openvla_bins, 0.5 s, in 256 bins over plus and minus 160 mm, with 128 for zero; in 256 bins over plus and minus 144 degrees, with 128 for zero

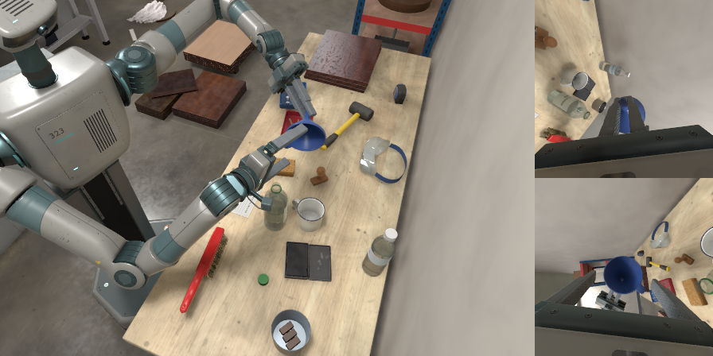R 67 -82 945, 66 -48 58, -27 56 78, 128. L 120 -184 1035, 43 88 -20, 55 -44 -71, 16. Camera 1056, 0 -61 -79

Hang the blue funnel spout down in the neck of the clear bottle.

127 128 128 128 128 128 255 128 128 128 128 128 128 23
